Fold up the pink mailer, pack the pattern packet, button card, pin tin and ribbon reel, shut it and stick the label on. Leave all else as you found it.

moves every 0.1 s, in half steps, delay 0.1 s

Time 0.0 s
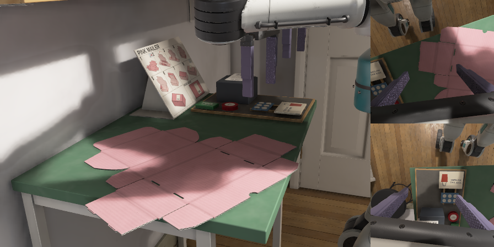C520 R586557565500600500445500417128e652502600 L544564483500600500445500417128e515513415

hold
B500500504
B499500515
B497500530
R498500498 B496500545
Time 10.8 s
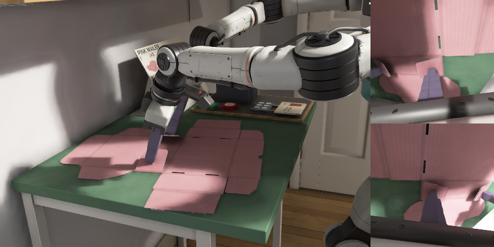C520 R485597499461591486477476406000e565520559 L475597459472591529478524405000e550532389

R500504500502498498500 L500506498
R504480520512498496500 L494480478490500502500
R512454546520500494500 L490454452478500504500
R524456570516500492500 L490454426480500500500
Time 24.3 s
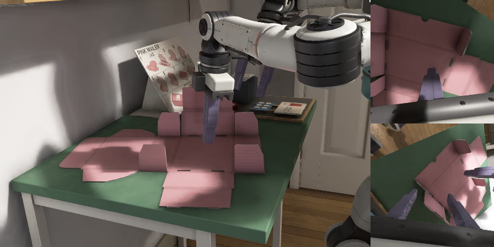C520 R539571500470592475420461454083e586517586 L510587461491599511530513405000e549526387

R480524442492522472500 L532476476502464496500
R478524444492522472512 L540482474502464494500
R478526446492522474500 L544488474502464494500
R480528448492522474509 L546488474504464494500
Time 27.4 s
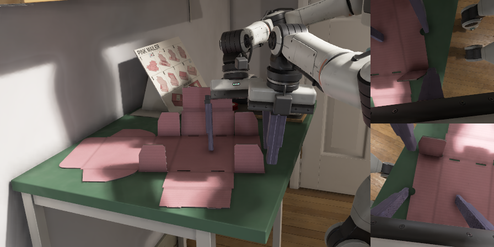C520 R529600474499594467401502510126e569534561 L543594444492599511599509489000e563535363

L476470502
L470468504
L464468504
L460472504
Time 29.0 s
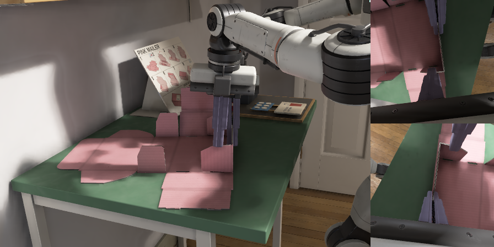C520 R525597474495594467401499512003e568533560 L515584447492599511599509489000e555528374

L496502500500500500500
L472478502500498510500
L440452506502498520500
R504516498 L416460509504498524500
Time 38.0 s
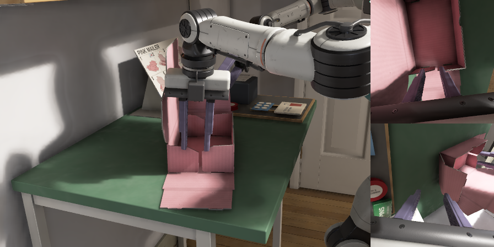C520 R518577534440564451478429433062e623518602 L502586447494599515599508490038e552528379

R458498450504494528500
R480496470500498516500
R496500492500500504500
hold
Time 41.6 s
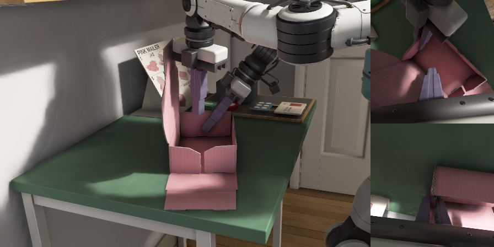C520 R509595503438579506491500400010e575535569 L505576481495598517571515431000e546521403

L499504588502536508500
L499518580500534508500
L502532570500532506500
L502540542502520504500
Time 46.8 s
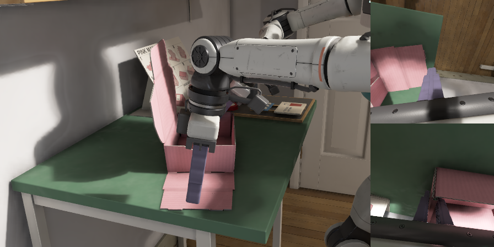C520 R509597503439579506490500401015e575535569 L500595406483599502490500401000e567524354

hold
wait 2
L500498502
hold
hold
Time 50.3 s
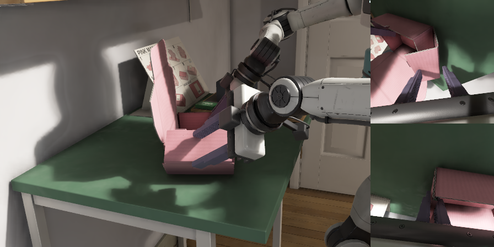C520 R509597503439579506490500401009e575535569 L503582436444556561493570429056e589531339

hold
hold
L500504504498500500503
L496508522502500500500
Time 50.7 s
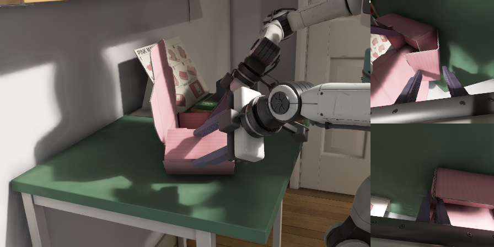C520 R509597503439579506490500400009e575535569 L503582437444554563493572431056e589531339

L494510540504500498500
L496506538490500500500
L498500530472500502500
L500498524464500504500
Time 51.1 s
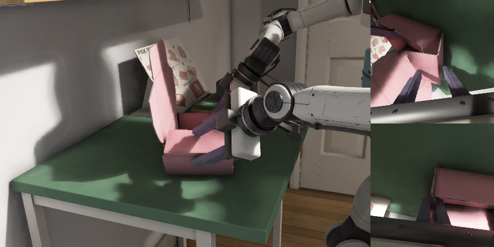C520 R509597503439579507489500401009e575535569 L503584443445556562493571430059e586535342

L500500520462500504497
L500502518462500504500
L502504518464500504500
L502506516464500504500e446498552
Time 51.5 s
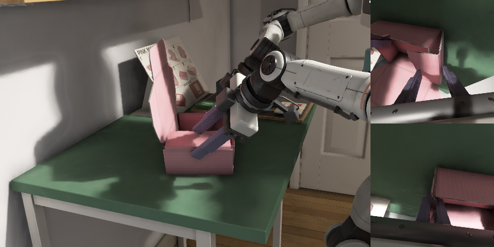C520 R509597503439579507489500401009e574535569 L503583448443569545491549413056e576538351

R500502500500500500521 L502508514462500504497
L500508512462500502500
L500510512464500502500
L500512508464500504500
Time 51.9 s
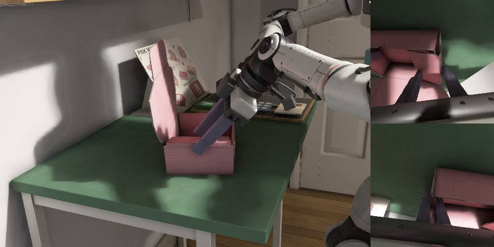C520 R509597503439579507489500401009e574535569 L503584451441577524490523403053e564538362

R502494498 L500518504466498504493
R514460496498500490500 L500522498478498502500
R524426492498498480496 L500530496492500500494
R522416484496498474500 L500534492
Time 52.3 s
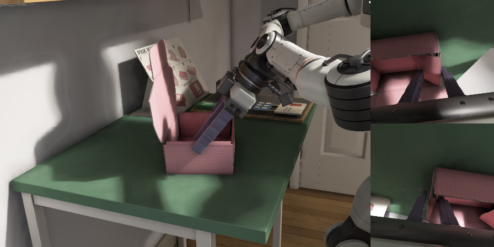C520 R510593503441581506489500401030e574533569 L503587452438578506491500400046e558538374

R512426476496500472483 L500536490500500498490
R496448466494500468500 L500532488500500498484
R482466446488496466485 L502530494502502498477
R474476432484496466500 L504532498502502498500
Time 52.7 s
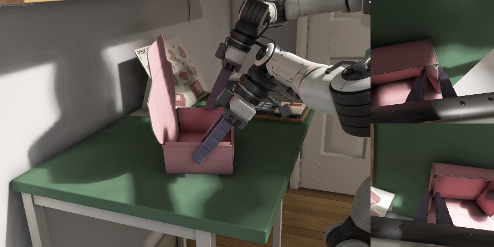C520 R513578500459591505489501401015e569523566 L502592448438578505491499400029e559539372

R473482408478494470500 L506532508
R473492380476494476500 L510532518
R475502352472492484500
R494504498500500500500 L496506498500500500500
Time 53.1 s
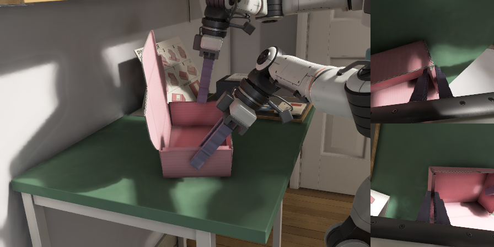C520 R507573495482598504487501401008e562518552 L501593441436577502494498400020e562538367

hold
L498506512
hold
R500500500 L500504502
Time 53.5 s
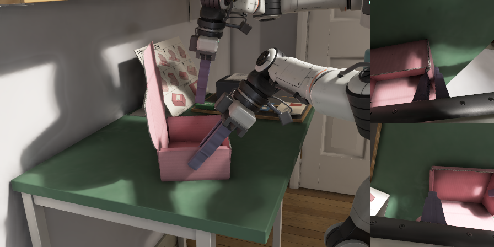C520 R506573494482598506488504401000e561517551 L500593441436577503495499400011e562538366

R502502496496500498500 L502506504
R504502466486496496500 L506510514500502496500
R506502430474494492500 L512514522500504496500
R499504404476494490500e488520452 L518520524500506494500
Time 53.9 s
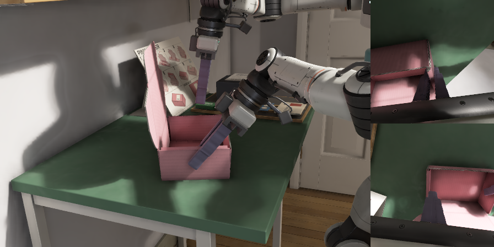C520 R507573491483599500488498401000e561518552 L500593442436577503495499400011e562538367

R489506394484496490500 L520524526
R483506390488498492500 L520526526500506492500
R481508392490498492500 L518524524
R481514394490500494500 L512520516
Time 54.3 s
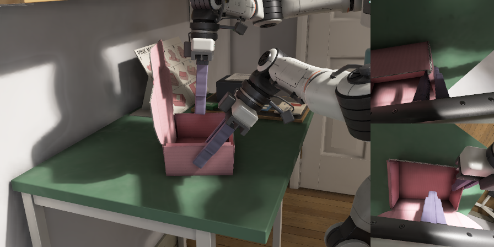C520 R505574469491599485491485402000e558520537 L503595447438578504492499400011e560540370

R483520402492500496500 L506514508500502496500
R488514440
R494506480
hold
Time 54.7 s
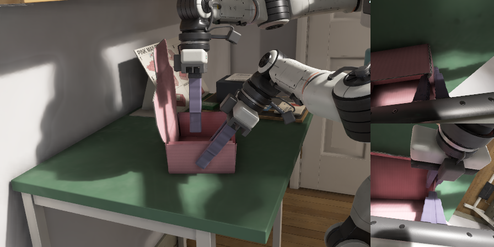C520 R502578450496598480491480402000e557519517 L504596448439579505491499400011e560540372

hold
hold
hold
R500500502
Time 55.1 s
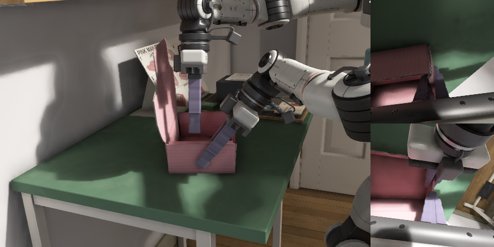C520 R502578450495598480491480403000e557519517 L504596449439579505491499400010e560540372

R498500502
R498500502
hold
hold
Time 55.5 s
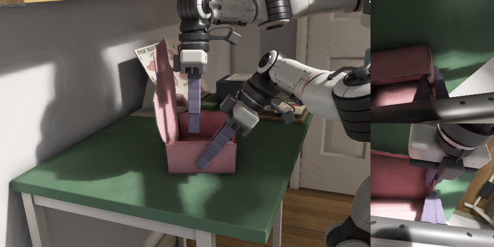C520 R502578450495598480491480403000e557519517 L504596449439579505491499400010e560540372

R496516498
R494530496
R496532496
R498528498500498500500
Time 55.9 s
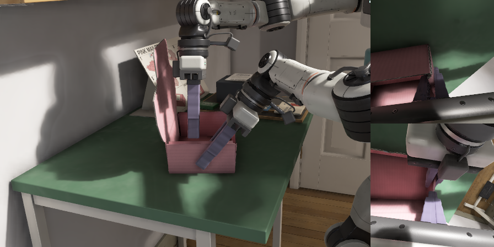C520 R501581450495598480490480403000e558520516 L504597449439579505491499400010e560541372

R500536500
R500550500
R500552500
hold
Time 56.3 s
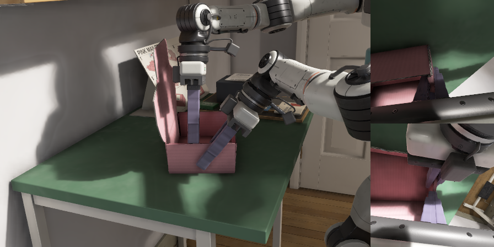C520 R501584450495598479491479403000e558522516 L505597448439579505491499400010e560540372

hold
hold
hold
hold
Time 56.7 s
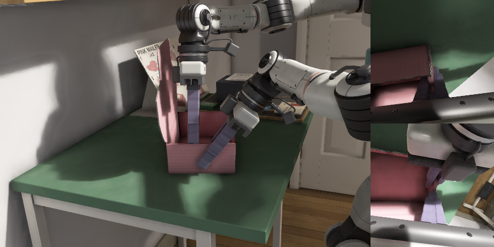C520 R501584450495598479491478403000e558522515 L505597448439579505491499400010e560541371

R504502504 L500504506500502500524
R508464514
R510450546506500502500
R511460582508500502500 L500496502502500500500
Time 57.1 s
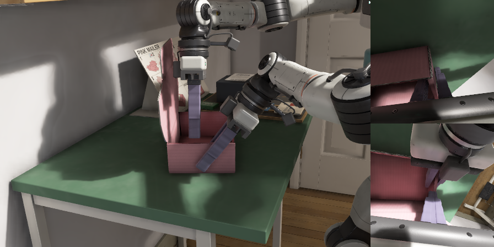C520 R502579452495598480491480402000e557521518 L505598449439579505490499400029e560541372

R511484600508500500500e501504586
R511496606508500498500e507508586
R513498606510500498500e513508582
R513498606510500500500e516502578 L504494500498502500504
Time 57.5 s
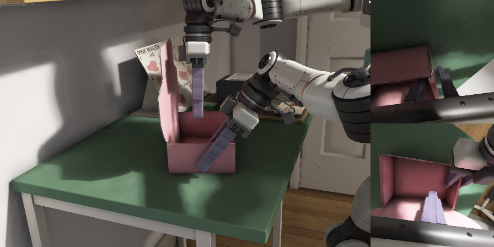C520 R505576474495599487491486401000e558520536 L504597449439579506490500400034e560541371

R511500606510500500500 L518462498494508496500
R511502604510500498500 L532424496488516492508
R511518592508500498500 L536410484484520490500
R510536576506500498500 L530414468484522488504
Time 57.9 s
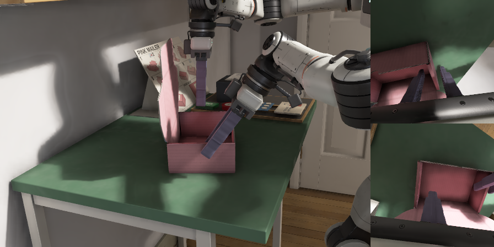C520 R507576496494600493491493401000e562520553 L509586448443582506482494402042e559536370

R506542544 L512428444484522488500e512452456
R502538514502500500500 L497444420484520488504
R500538500 L489456406486520488500
R500538500 L485464412486518490500
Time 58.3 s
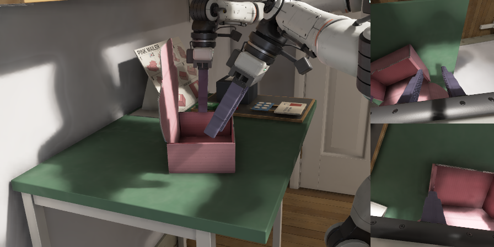C520 R509583504494600495491495401000e565524560 L511571435451587505466485407050e561525361

R500542500 L488482446492512494500
L492496482
L494504498
L494504502498498500500
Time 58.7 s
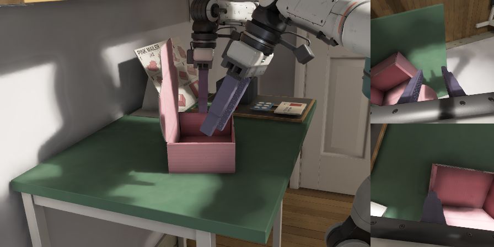C520 R509583504494600495491495401000e565524559 L510567425454589505458483411050e567520353

hold
L496502500
hold
hold
L494504502
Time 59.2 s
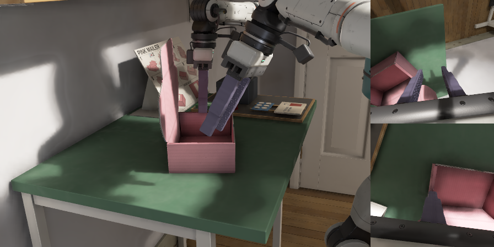C520 R509583504494600495491495401000e565524559 L510567425454588504459482411050e567520353

L492506500
hold
hold
hold
R508496506
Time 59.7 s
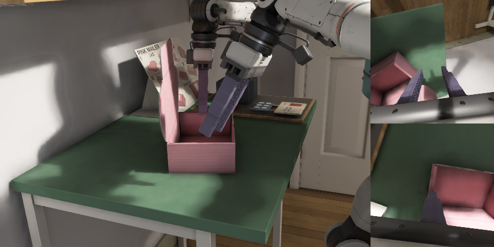C520 R509583504495600495491495401000e565524559 L509568425454588504459482411050e567520353

R520458516500502498518
R540440536500506500500
R560450556500508498535
R570476570500510496500
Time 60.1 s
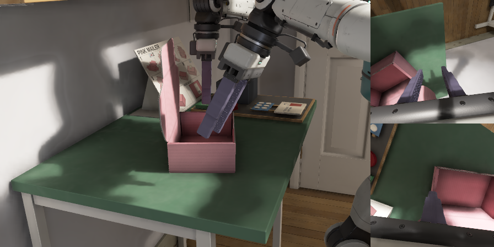C520 R513576508495600496489496401000e567521564 L509568425454589504459482411050e567520353

R574492576500510494540
R576496576500510492529
R578496576500510492527
R576496576500510494500
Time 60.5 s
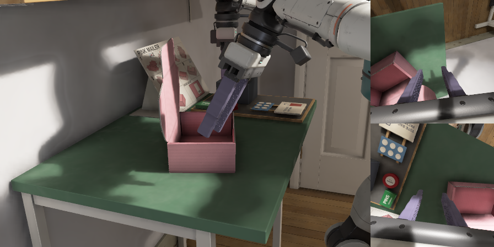C520 R529573524498600496482496402052e580520581 L509568425454589504459482411050e567520353

R576496574500510494518
R584496567500512492500
R590498555500514490517
R598502535500516490500
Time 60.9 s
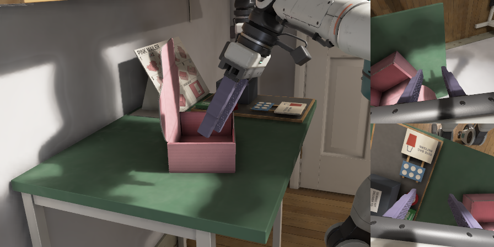C520 R546572539501600496474496404087e598519594 L509568425454589504459482411050e567520353

R604506517498518490519
R606512507498520488500
R600524503498520488500
R570548500498514490500
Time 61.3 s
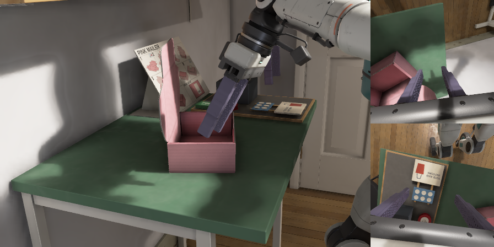C520 R568573544507600495461498408123e616516601 L509568425454589504459482411050e567520353

R540566498
R516556498
R504534500
hold
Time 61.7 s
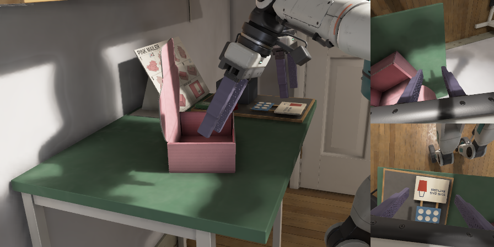C520 R579584544511599493455499411123e624516602 L509568425454589504459482411050e567520353

R500504500
hold
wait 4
R502500500
hold
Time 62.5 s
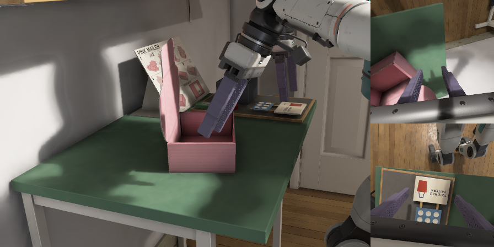C520 R579586544511599493455499411123e624517602 L509568425454589503459482411050e567520353

hold
hold
R504530498
R506556496
R506550496
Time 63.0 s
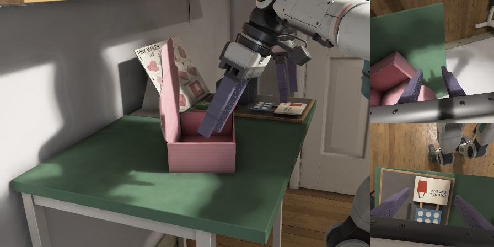C520 R579589544511599493455499411123e624517602 L509568425454589504459482411050e567520353

R504532498
L500500500
R500504500
hold
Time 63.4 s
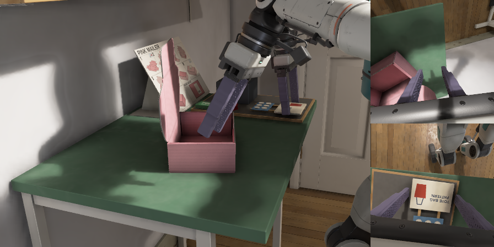C520 R580597544511599493455499411123e624519602 L509568425454589503459482411050e567520353

R500500500500500500460
R500500500500500500460
R500500500500500500460
hold
R500500500500500500460
R500500500500500500490
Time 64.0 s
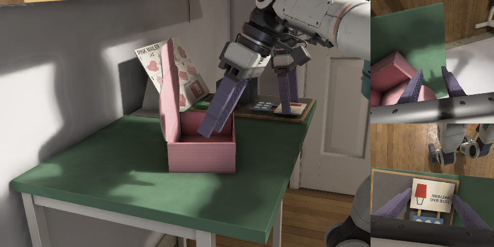C520 R580597544511599493455499411108e624519602 L509568425454589503459482411050e567520353

R500492500500500500490
R500478500500500500490
R500462500500500500490
R500450500
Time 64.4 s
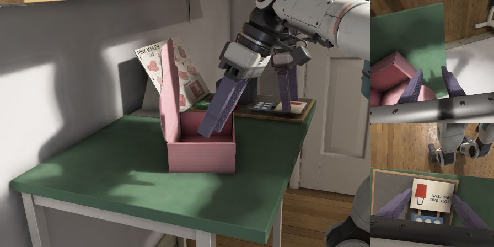C520 R580594544511599493455499411107e624519602 L509568425454589503459482411050e567520353

R500458500
hold
R500498500
hold
